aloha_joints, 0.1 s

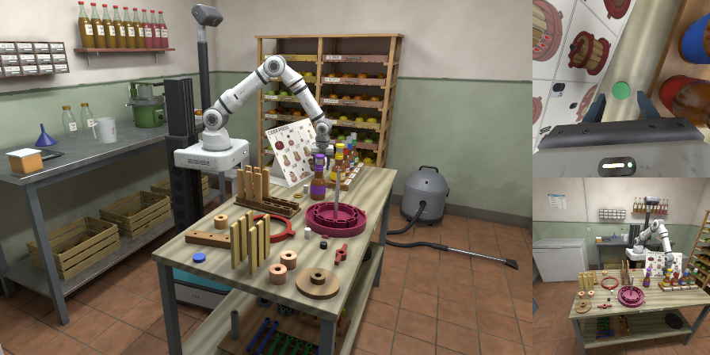R joints -9 45 100 14 36 74, 597 121 61, -4 14 -99, 97 23 0, 56. Torso joints 518. Base. Camera 902 -1566 647, -32 88 -35, 94 34 0
[-0.163, 0.784, 1.750, 0.248, 0.634, 1.298, 0.51, 0.518, 0.000, 0.000, 0.000]

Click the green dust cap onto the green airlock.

[-0.163, 0.800, 1.751, 0.253, 0.616, 1.293, 0.51, 0.518, 0.000, 0.000, 0.000]
